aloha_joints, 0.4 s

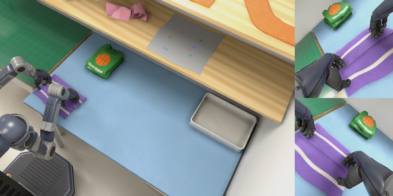R joints -16 14 -4 104 -1 -95 18, 430 -71 837, -26 8 -96, 96 6 -26, 43, tips 15 18 124, 21 76 125, 4 76 126, -13 76 122, -28 78 109. L joints 35 21 -54 105 17 -93 17, 434 116 837, -27 -5 -96, -95 17 26, 43, tips 15 -18 124, 21 -75 125, 4 -75 125, -13 -76 121, -28 -78 110. Torso joints 580. Base. Camera -28 -826 2224, 46 24 -86, 54 -84 6
[0.618, 0.364, -0.949, 1.828, 0.300, -1.627, 0.300, 0.44, 0.015, -0.018, 0.124, 0.021, -0.075, 0.125, 0.004, -0.075, 0.125, -0.013, -0.076, 0.121, -0.028, -0.078, 0.110, -0.279, 0.251, -0.062, 1.813, -0.018, -1.666, 0.313, 0.45, 0.015, 0.018, 0.124, 0.021, 0.076, 0.125, 0.004, 0.076, 0.126, -0.013, 0.076, 0.122, -0.028, 0.078, 0.109, 0.580, 0.000, 0.000, 0.000]

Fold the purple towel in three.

[0.636, 0.338, -0.953, 1.886, 0.286, -1.670, 0.295, 0.44, 0.015, -0.018, 0.124, 0.021, -0.075, 0.125, 0.004, -0.075, 0.125, -0.013, -0.076, 0.121, -0.028, -0.078, 0.110, -0.288, 0.235, -0.069, 1.867, -0.023, -1.706, 0.326, 0.45, 0.015, 0.018, 0.124, 0.021, 0.075, 0.125, 0.004, 0.076, 0.126, -0.013, 0.077, 0.122, -0.028, 0.078, 0.109, 0.580, 0.000, 0.000, 0.000]
